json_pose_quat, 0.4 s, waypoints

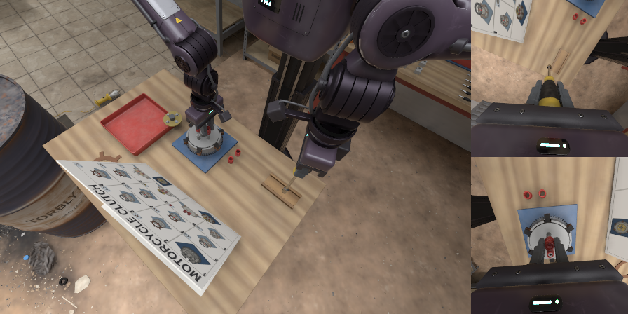R 343 -65 964, 0 0 -100, 100 -1 0, 19. L 358 247 1143, -1 1 -100, -94 -34 0, 29. Base. Camera 611 255 1539, -38 -28 -88, -65 76 4
{"right": {"position": [0.343, -0.065, 0.964], "rotation": [0.000, 0.709, 0.705, -0.001], "gripper": 0.019}, "left": {"position": [0.358, 0.247, 1.143], "rotation": [0.001, -0.818, 0.575, 0.004], "gripper": 0.029}, "base": [0.000, 0.000, 0.000]}

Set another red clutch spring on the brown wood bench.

{"right": {"position": [0.390, -0.005, 0.946], "rotation": [0.000, 0.709, 0.705, -0.002], "gripper": 0.000}, "left": {"position": [0.359, 0.247, 1.143], "rotation": [0.001, -0.818, 0.575, 0.005], "gripper": 0.000}}
